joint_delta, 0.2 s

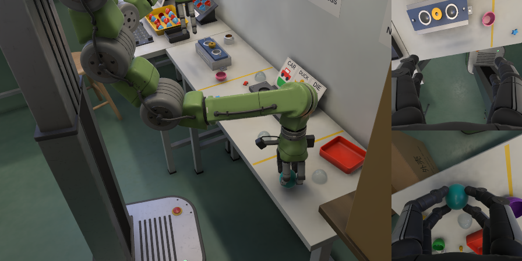R joints 13 0 21 75 139 119 45, 473 -291 47, 0 0 -100, 16 99 0, 25, tips 19 -20 146, 18 21 146, -18 18 146, -18 -18 146. L joints 39 -38 66 90 106 164 157, 308 385 206, 0 0 -100, 1 -100 0, 126, tips 18 74 147, 18 -74 147, -18 -74 147, -18 74 147. Torso joints 824. Camera 183 -960 843, 6 75 -65, 98 -16 -10

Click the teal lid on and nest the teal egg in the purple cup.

R500501499499500499500485t498515495i501480493m500480492r501519492 L499501498500500500501500
